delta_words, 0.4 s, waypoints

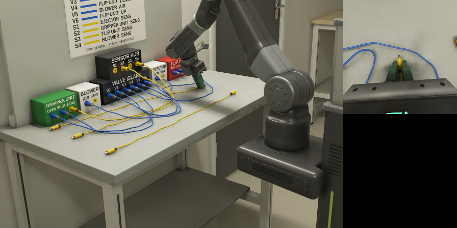R 103 574 1905, 33 91 23, 59 0 -81, 13. Base. Camera 589, -1 35 94, 100 4 0

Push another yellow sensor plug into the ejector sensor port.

R right 17 up 31 away 11 ccw 1 close 13 B500500500
